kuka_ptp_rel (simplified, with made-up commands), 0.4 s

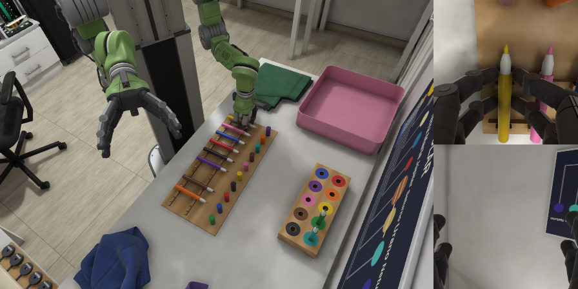R joints -9 -31 58 121 140 84 68, 534 -192 1185, 97 -11 -21, 9 99 -10, 126, tips 18 -74 147, 18 74 147, -18 74 147, -18 -74 147. L joints -5 -45 46 106 130 135 -102, 300 180 787, 0 0 -100, 55 -84 0, 12, tips 18 13 148, 18 -15 148, -18 -15 148, -18 13 148. Torso joints 688. Base. Camera 942 -183 1634, -57 21 -80, 43 90 -7

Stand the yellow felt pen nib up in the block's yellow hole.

L: PTP_REL {A1 -0.36, A2 -0.89, A3 3.91, A4 -0.17, A5 -3.32, A6 3.82, A7 -2.55}
L: GRIP(0.0)
L: SET_thumb({thumb_x 0.0, thumb_y -10.0, thumb_z -5.0})
L: SET_index({index_x 0.0, index_y 15.5, index_z -6.7})
L: SET_middle({middle_x 0.0, middle_y 16.3, middle_z -6.8})
L: SET_ring({ring_x 0.0, ring_y -14.4, ring_z -7.9})
